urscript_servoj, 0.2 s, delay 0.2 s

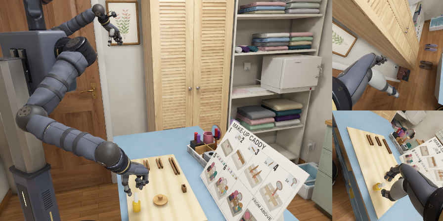R joints -55 2 76 88 -88 71 97, -62 -559 106, 0 0 -100, 99 -15 0, 32, tips 15 23 124, 24 70 125, 6 70 125, -10 41 66, -21 39 60. L joints 103 20 -71 87 67 -98 62, 590 41 577, 0 0 -100, -100 0 0, 96, tips 15 12 123, 21 -106 124, 4 -106 125, -13 -107 122, -28 -104 102. Torso joints 917. Base. Camera -603 -1008 632, 82 47 -32, 49 -87 -3
servoj([-0.9566, 0.0374, 1.3238, 1.5402, -1.5343, 1.2323, 1.6872]) # right
rq_move(170) # right
set_thumb([0.015, 0.023, 0.124]) # right
set_index([0.024, 0.070, 0.125]) # right
set_middle([0.006, 0.070, 0.125]) # right
set_ring([-0.010, 0.041, 0.066]) # right
set_little([-0.021, 0.039, 0.060]) # right
servoj([1.7965, 0.3430, -1.2402, 1.5121, 1.1623, -1.7154, 1.0736]) # left
rq_move(0) # left
set_thumb([0.015, 0.012, 0.123]) # left
set_index([0.021, -0.106, 0.124]) # left
set_middle([0.004, -0.106, 0.125]) # left
set_ring([-0.013, -0.107, 0.122]) # left
set_little([-0.028, -0.104, 0.102]) # left
set_torso([0.917])
set_base([0.000, 0.000, 0.0000])

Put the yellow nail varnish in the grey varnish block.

servoj([-0.9119, 0.0520, 1.2896, 1.4564, -1.5482, 1.1982, 1.6236]) # right
rq_move(190) # right
set_thumb([0.015, 0.027, 0.124]) # right
set_index([0.024, 0.067, 0.125]) # right
set_middle([0.006, 0.067, 0.125]) # right
set_little([-0.021, 0.038, 0.059]) # right
servoj([1.7965, 0.3435, -1.2400, 1.5130, 1.1625, -1.7156, 1.0739]) # left
set_base([0.000, 0.000, -0.0001])
